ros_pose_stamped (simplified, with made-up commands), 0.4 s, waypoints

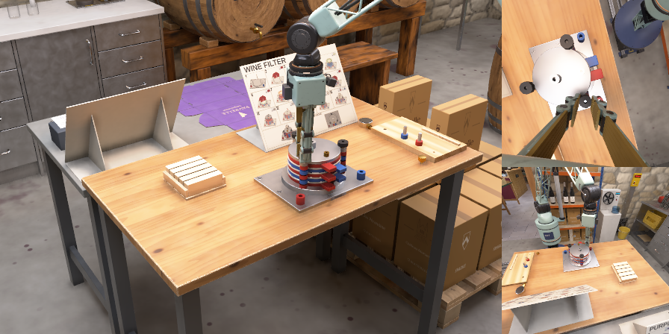R 702 397 127, 0 0 -100, -90 43 0, 29. Camera -432 1355 899, 72 -49 -48, -57 -82 -2
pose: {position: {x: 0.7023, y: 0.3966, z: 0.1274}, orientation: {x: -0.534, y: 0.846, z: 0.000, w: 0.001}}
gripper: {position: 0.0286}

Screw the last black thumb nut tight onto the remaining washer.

pose: {position: {x: 0.7007, y: 0.3957, z: 0.1283}, orientation: {x: -0.238, y: 0.971, z: 0.001, w: 0.001}}
gripper: {position: 0.0200}
